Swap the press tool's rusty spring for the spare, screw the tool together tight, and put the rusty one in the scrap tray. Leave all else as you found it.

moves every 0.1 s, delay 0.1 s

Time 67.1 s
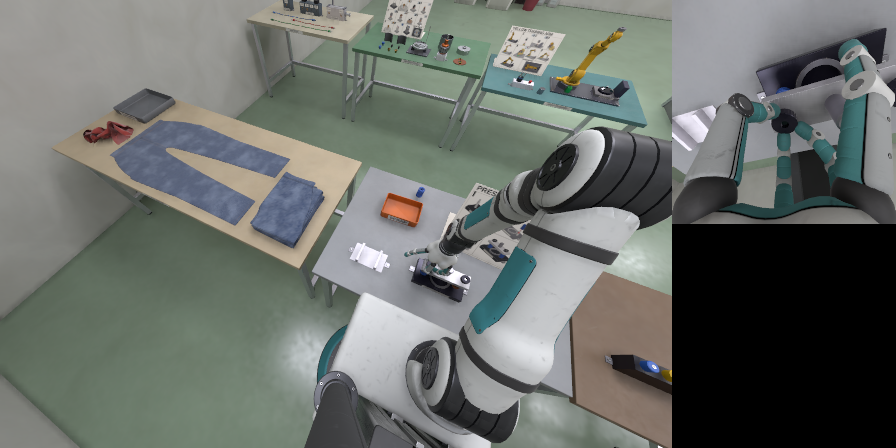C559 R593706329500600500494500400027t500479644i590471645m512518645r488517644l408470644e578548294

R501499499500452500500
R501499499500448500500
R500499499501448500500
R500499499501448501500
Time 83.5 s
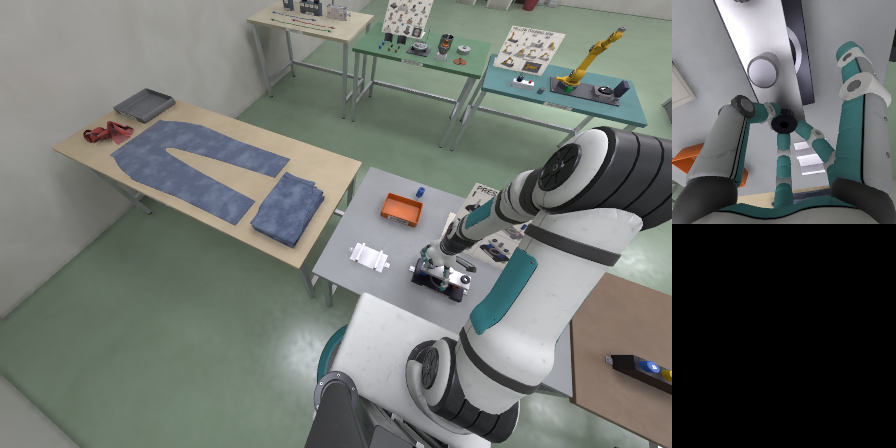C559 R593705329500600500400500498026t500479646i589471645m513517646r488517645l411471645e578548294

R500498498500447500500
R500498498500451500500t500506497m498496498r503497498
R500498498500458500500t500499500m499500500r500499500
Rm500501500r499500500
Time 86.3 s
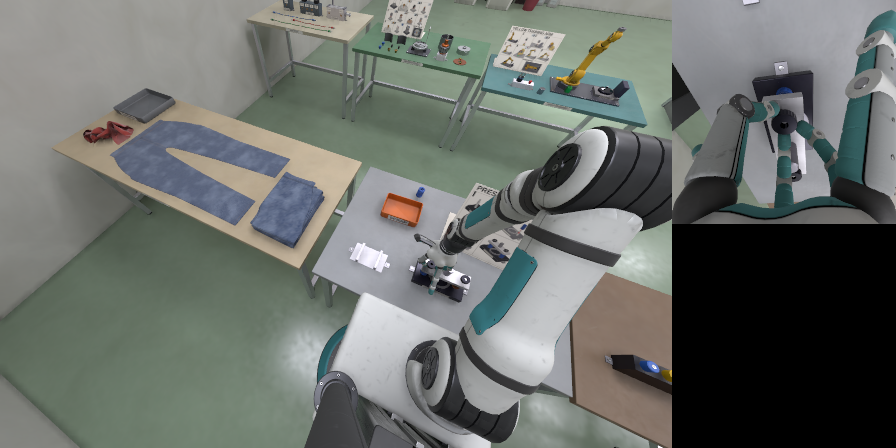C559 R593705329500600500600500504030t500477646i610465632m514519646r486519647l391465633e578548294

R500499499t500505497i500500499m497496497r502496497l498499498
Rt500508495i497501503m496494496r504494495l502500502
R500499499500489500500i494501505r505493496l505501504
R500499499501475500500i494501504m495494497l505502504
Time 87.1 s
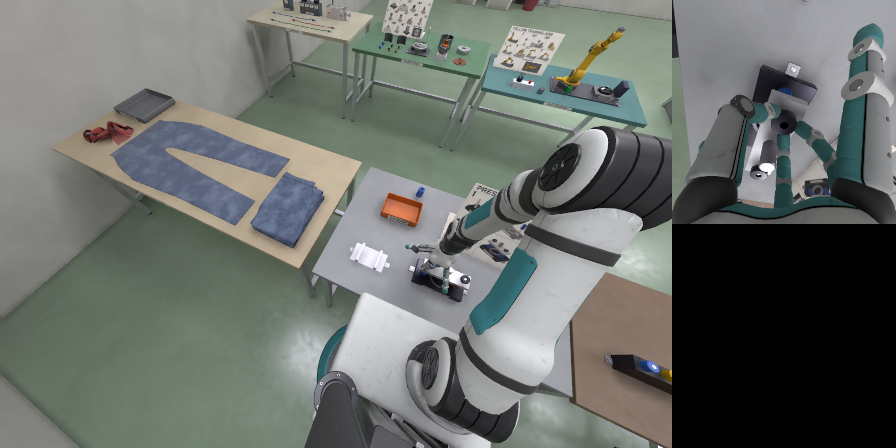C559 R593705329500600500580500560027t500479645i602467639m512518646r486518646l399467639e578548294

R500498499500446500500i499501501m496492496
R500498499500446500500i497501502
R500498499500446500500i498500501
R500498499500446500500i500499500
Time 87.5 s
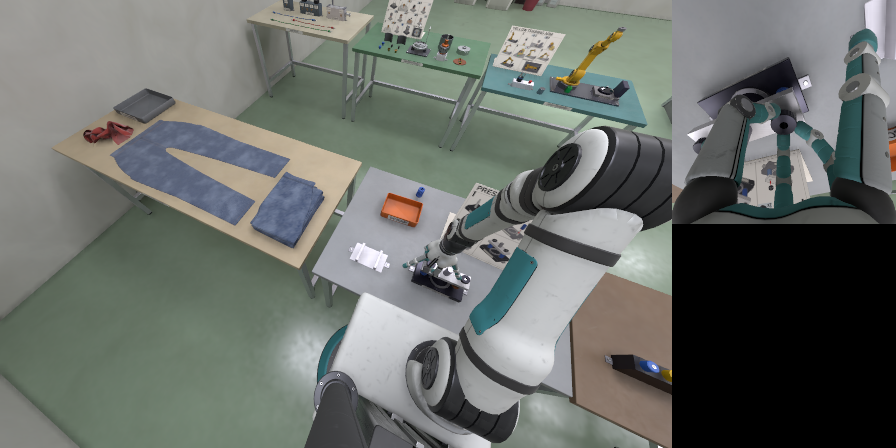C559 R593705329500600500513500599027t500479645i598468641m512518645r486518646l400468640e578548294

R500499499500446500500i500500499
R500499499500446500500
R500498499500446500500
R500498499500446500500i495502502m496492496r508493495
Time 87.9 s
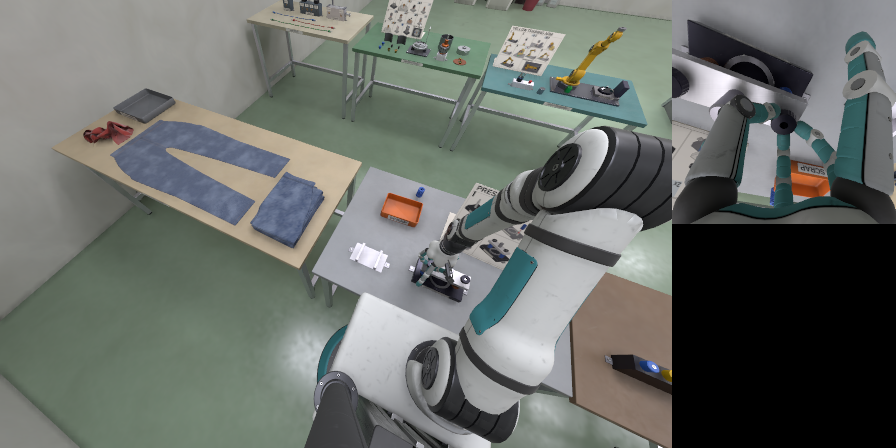C559 R593705329500600500438500579027t500479645i596469641m512518645r487517646l401468640e578548294

R500498499500446500500i493502504
R500499499500445500500
R500499499500445500500
R500499498500446500500
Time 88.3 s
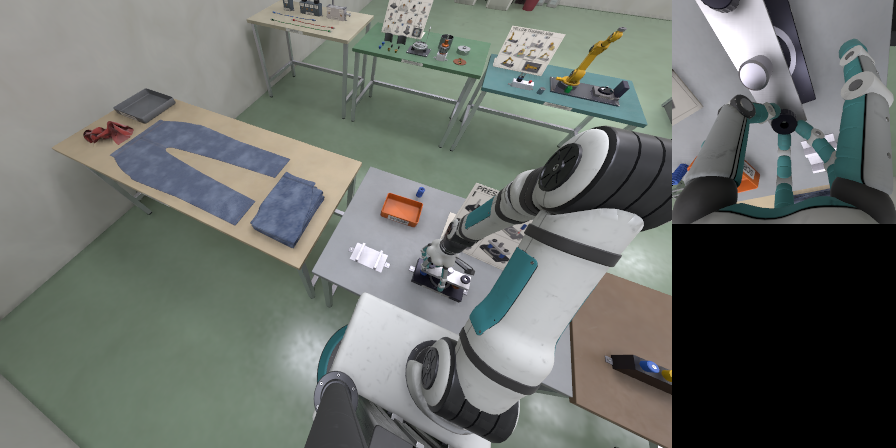C559 R593705329500600500401500510027t500479645i591470645m513517646r488518646l401468640e578548294

R500499498500446500500
R500499498500448500500
R500498498500455500500
R500497498500464500500
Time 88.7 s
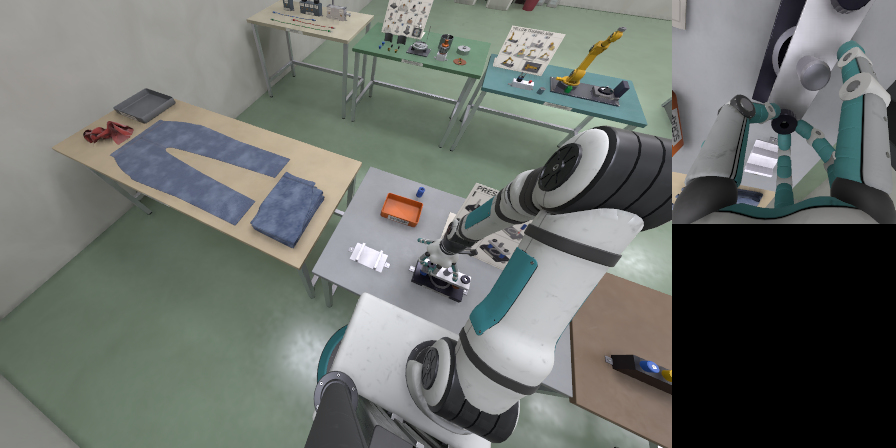C559 R593705329501600500421500438027t500479645i590471645m513517646r488518646l401468640e578547293

R500496499500480501500
R500496499500493501500m493493496r506492496
hold
hold
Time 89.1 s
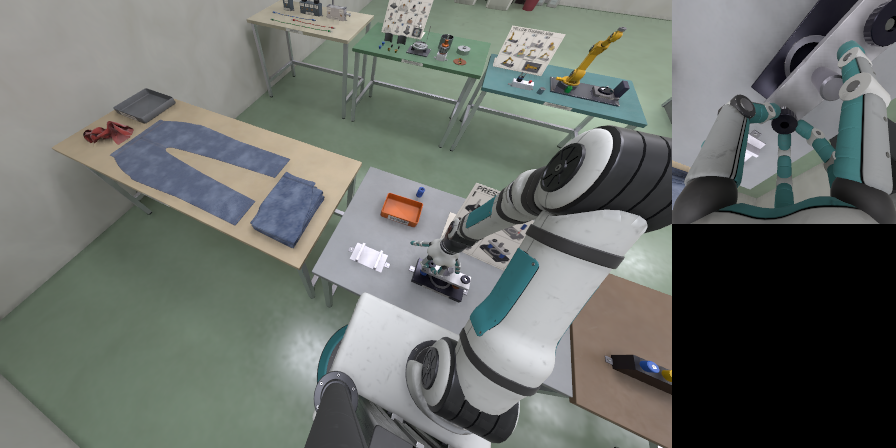C559 R593704329500600500440500420027t500479645i590471645m513517646r488518646l401468640e578547293

R500498499
R500493498
R500486499
R501477500500502500500
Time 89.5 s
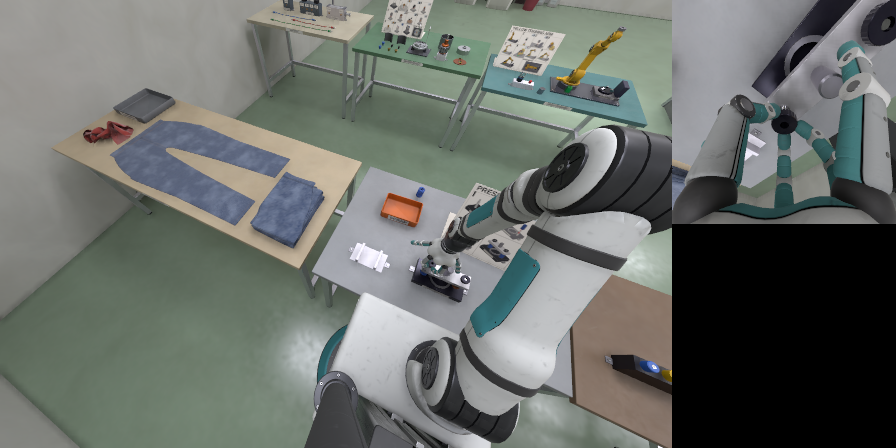C559 R593702329500600500440500420027t500479645i590471645m513518646r487518646l401468640e577546292

R502471504500506500500
R505474513500521500500
R508482522500538500500
R509491526500548500500
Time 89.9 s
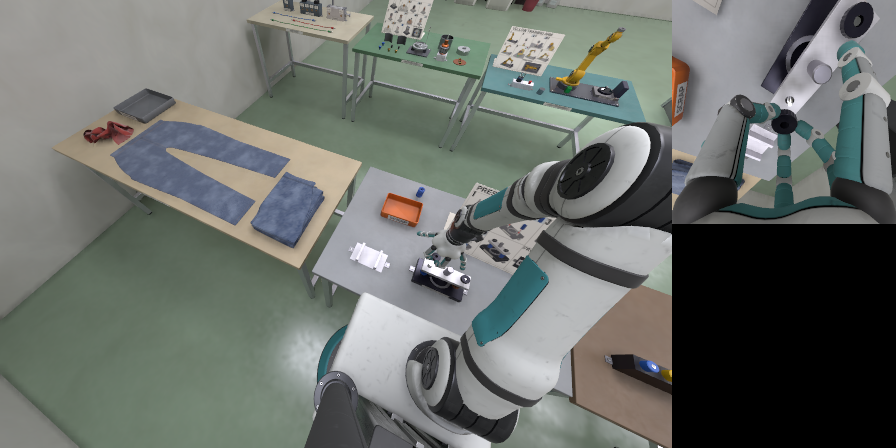C559 R594692333500600500424500435027t500479645i590471645m513518646r487518646l401468640e575541286

R509497527500552500500
R509499526500553500500
R509499526500553500500
R508499526500553500500
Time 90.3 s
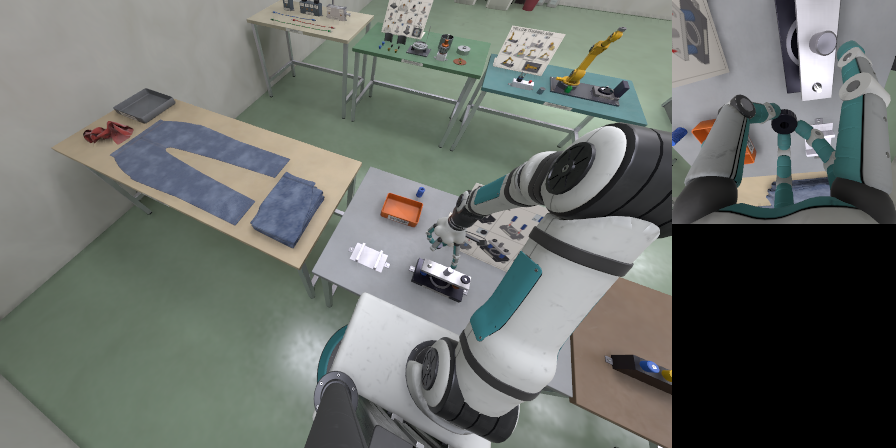C559 R598690344500600500400500505027t500479645i590471645m513518646r487518646l401468640e576544289

R508499526500553500500
R509500526501553499500
R509503525501553500500
R507510521501553500500
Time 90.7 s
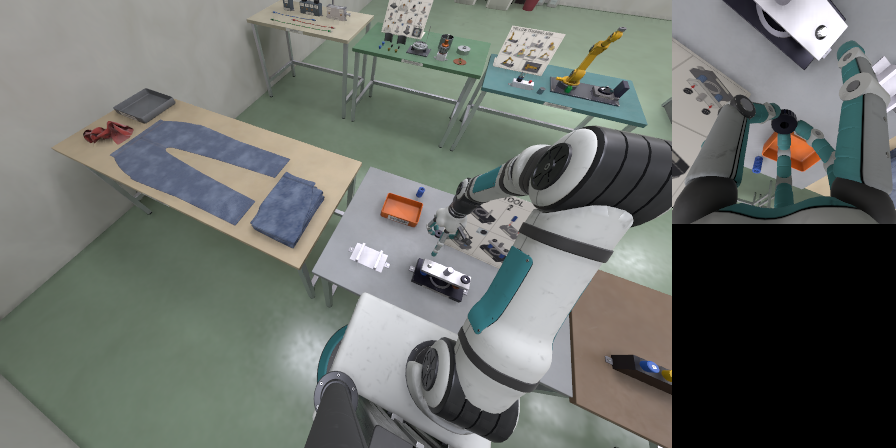C559 R601691356500600500433500574027t500479645i590471645m513518646r487518646l401468640e577549295

R506517515500553500500
R503523508500553500500
R502527503501551500500
R500532499501544500500
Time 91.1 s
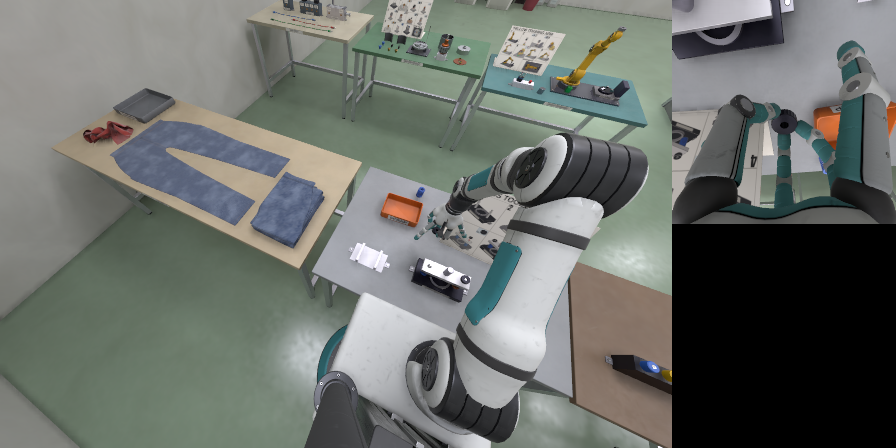C559 R603699362500600499504501600027t500479645i590471645m513518646r487518646l401468640e580556302

R500537498501533500500
R500542498500518500500
R501544499500506500500
R501539499
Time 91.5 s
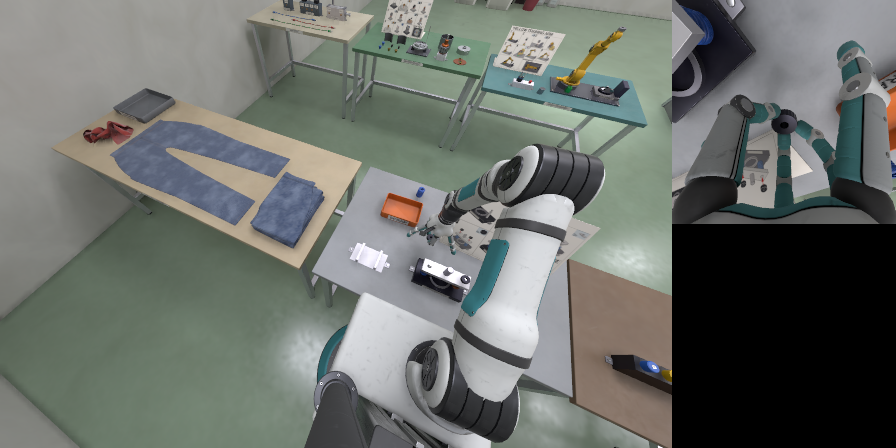C559 R603716362500600499543501590027t500479645i590471645m513518646r487518646l401468640e582566309

R500530498
R500520498
R500512499
R501505499
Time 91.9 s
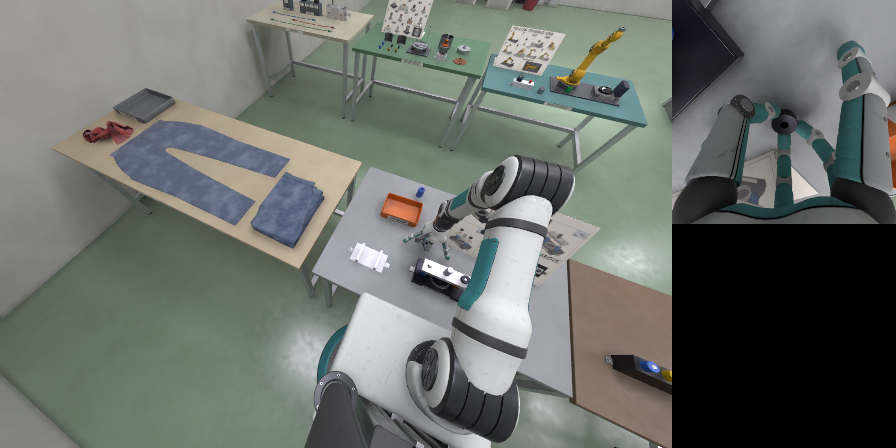C559 R603728362500600500543500590027t500479645i590471645m513518646r487518646l401468640e585577315

Rm493492494
hold
R500499499500501500500
hold
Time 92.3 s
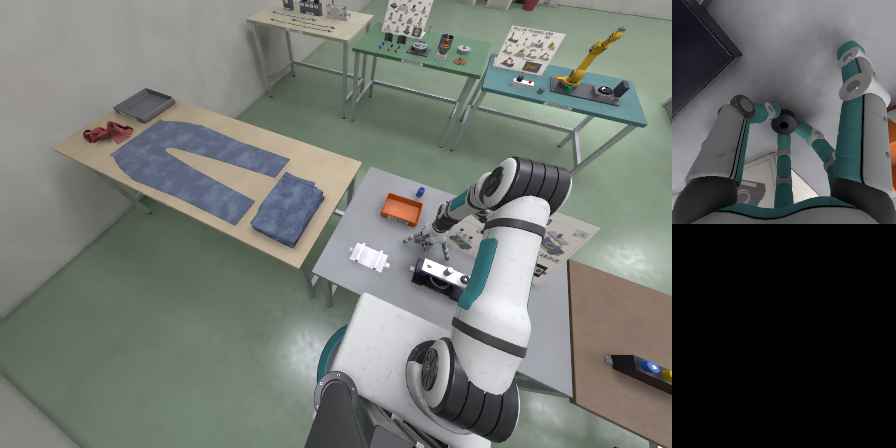C559 R603729362500600500543500590027t500479645i590471645m512518645r487518646l401468640e585578315

hold
Rt500507497m496494497r506495497
R500500499t500503499m499498499r502498499
Rt500499500m500501500r500501500
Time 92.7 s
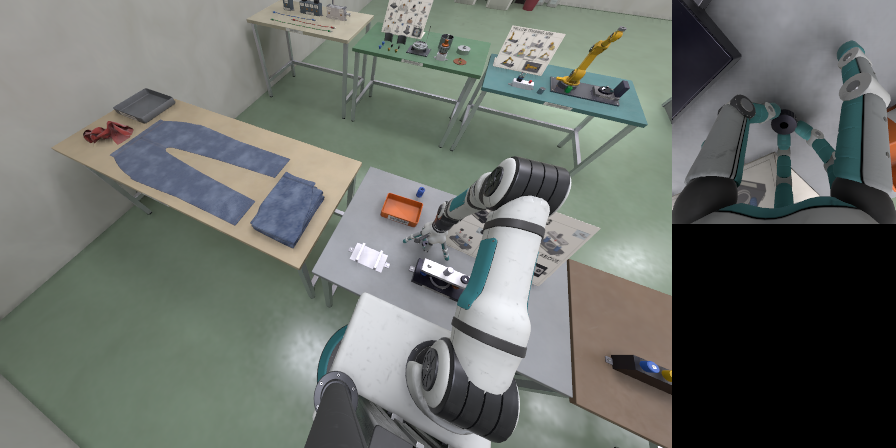C559 R603729362500600500544500590027t500479646i590471645m513518645r487518646l401468640e585578315

Rm500501500
Rr499501500
Rt500499500m500501500
R501499498t500497500m502502500r498502500
R501498498t500493500i508498496m504506500r496505500l496499497
R501494499t500493500i513496492m504505500l494498496
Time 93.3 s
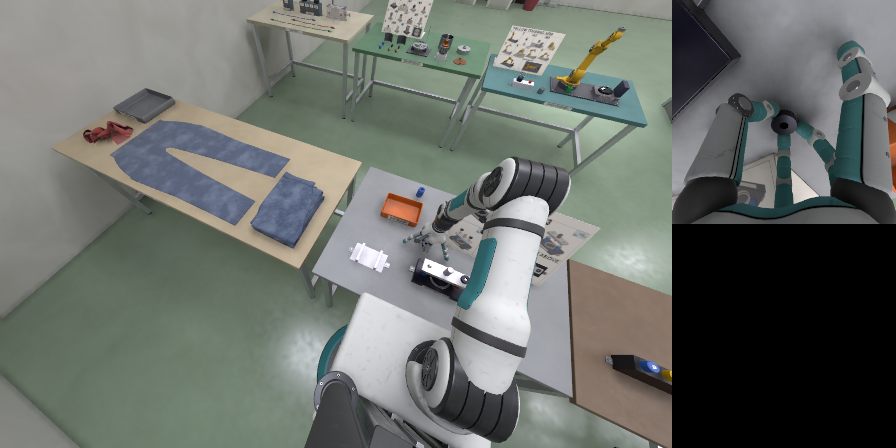C559 R603730362500600499544501590032t500476646i590471645m514520646r486520646l401468640e585578315

R500488499t500495501i513496492m503504501r497504500l490497492
R500479499i512496491
R500471498i511496491l492497493
R501461499i509497493
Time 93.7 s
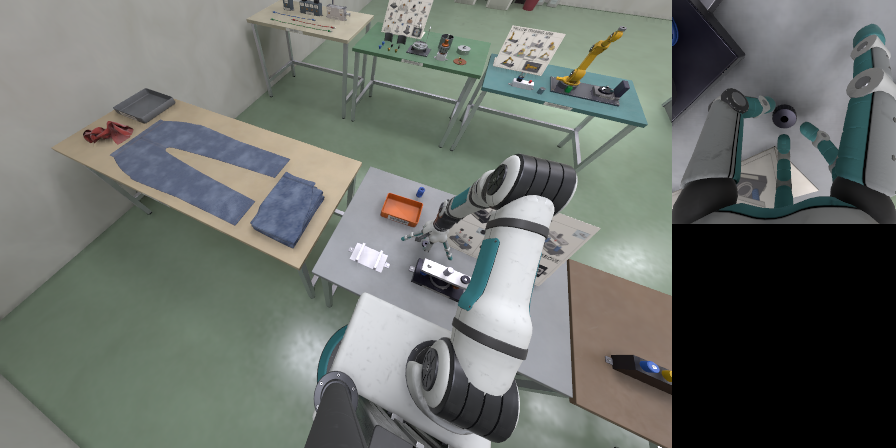C559 R603725362500600500544500590045t500469647i603466637m517525646r482524646l392465634e584574314

R501454499500501500500i506498495l497499497
R500451499500508500500
R500452498500517500500
R501457497500531500500l497499497
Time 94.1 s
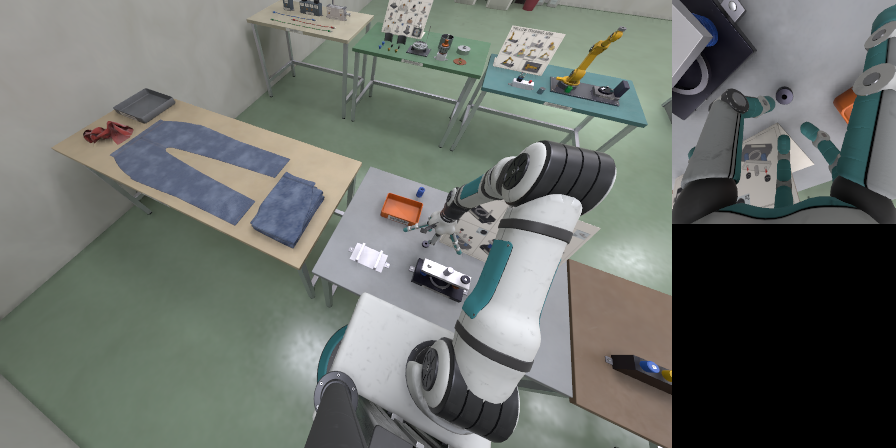C559 R603707362500600500548500588045t500469647i612463630m518525647r482525646l389464631e581562306

R503464495500543500500
R506474487499549501500l497499497
R509481479500550501500
R511490472500551500500
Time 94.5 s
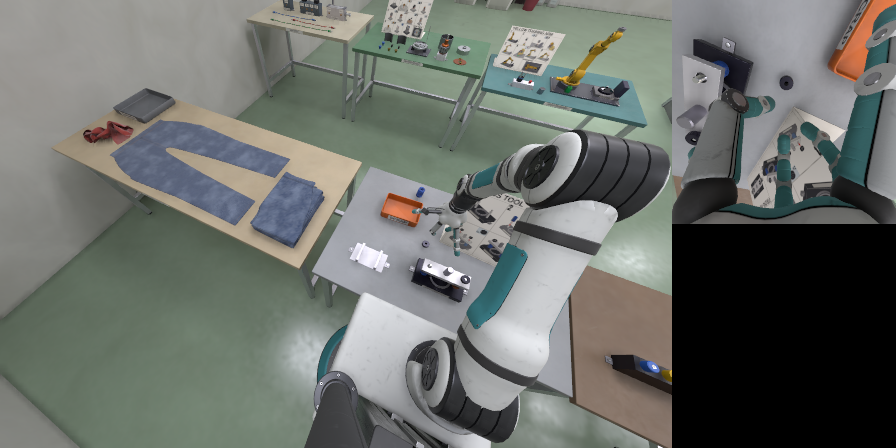C559 R604692360500600500588500548045t500469647i612463629m518525647r482525646l388464630e579552298

R512496469500551500500
R513499469500551500500
R513499469500550500500
R512499469499550500500
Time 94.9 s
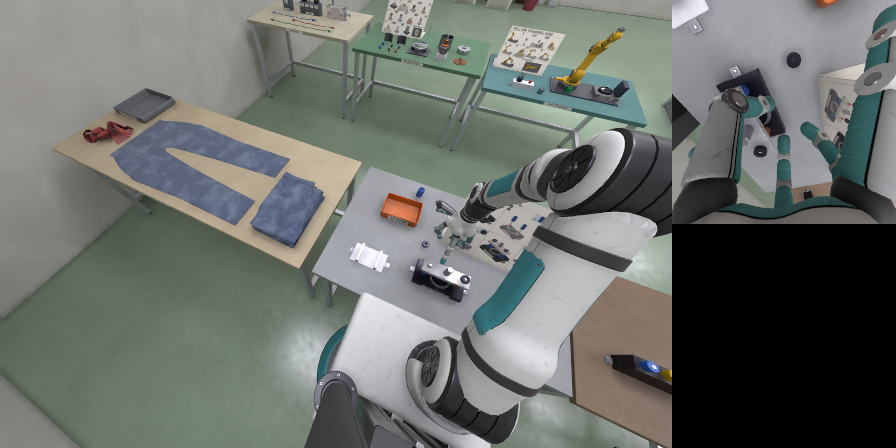C559 R609689348500600500597500475045t500469647i612463629m518525647r482525646l389464631e581547291

R512499468499550500500
R512499469500551500500
R512499469500551500500
R512499469500550500500
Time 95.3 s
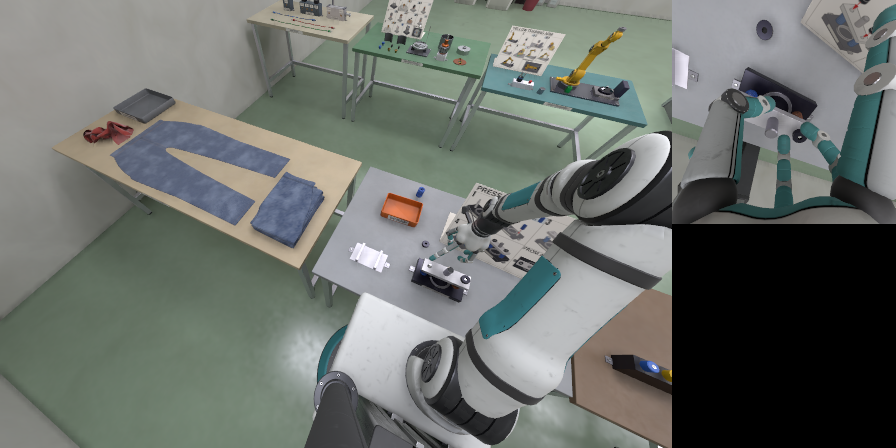C559 R614689335500600500554501416045t500469647i612463629m518525647r482525646l389464631e583543285

R513500468499550499500
R513501468499550500500
R512505469500547500500
R510517474500534500500
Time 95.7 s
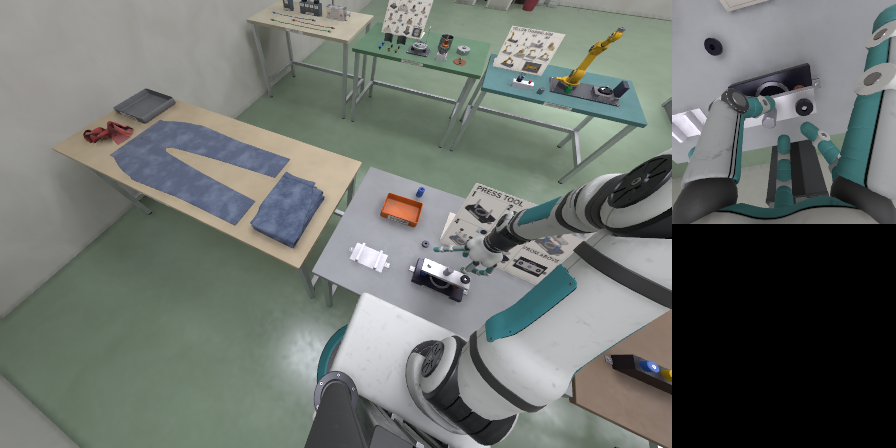C559 R619689322500600500483500401045t500469647i612463629m518525647r482525646l389464631e586541279

R507529481499520499500
R503532490499509499500
R501528496t500502500m499499500r501499500l499499498
R500520498t500506500m497496500r503496500
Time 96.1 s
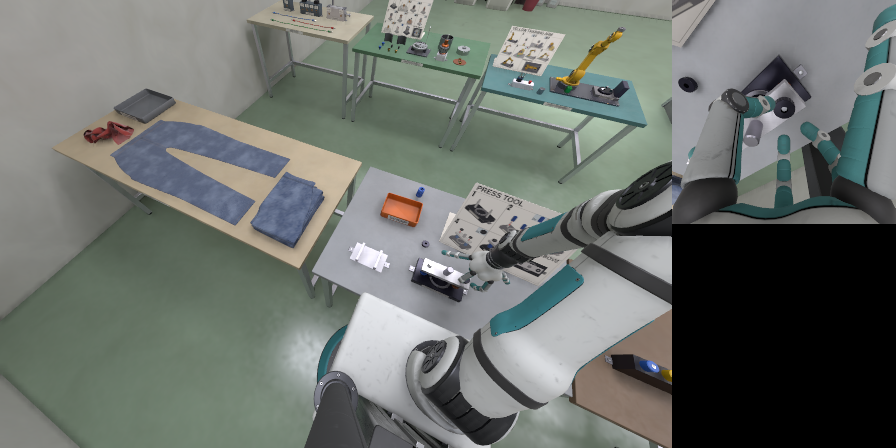C559 R622700315500600500449500414045t500469647i612463629m518525647r482525646l389464631e592546282

R500513498t500509500m495493500r505494500
R499506499t500510500m494491500r506492500l497499497
Rt500506500m497496500r503496500
Rt500500499m497495500r503496500
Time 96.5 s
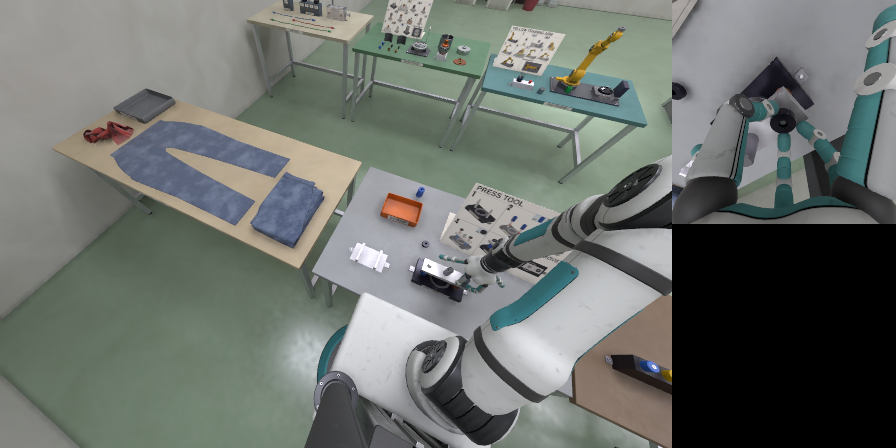C559 R622706314500600500449500414031t500477647i612463629m514519647r486520647l391464633e596550285

Rt500508496m496495497r503496498
Rt500520489i496501503m490486491r509487492l499500499
Rt500531481i494502505m484479484r514480485l502501502
Rt500534477i494502505m483476481r516477482l505502504
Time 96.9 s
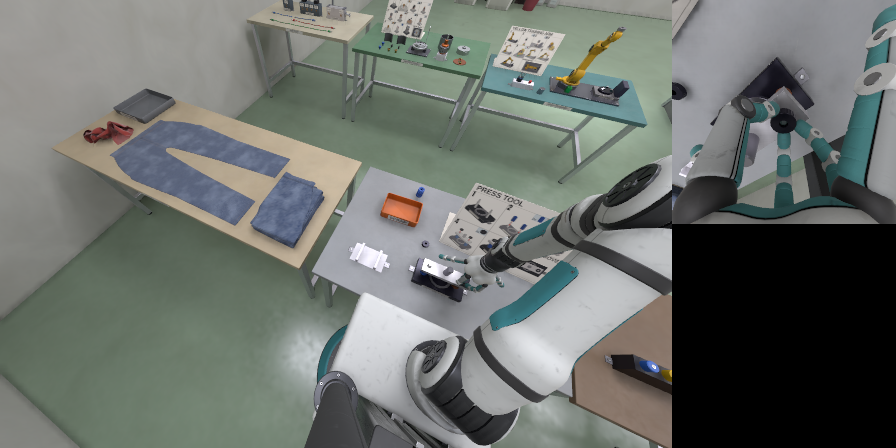C559 R622706314501600500449500414026t500478647i612464630m512517647r488517646l391464632e596550285

Ri494502505l506502505
R499499498500498501500t500532477i494502505m484475481r517478482l505502504
R499499498500486501500i494502504l506502504
R499499498500472500500i494502504l503501502
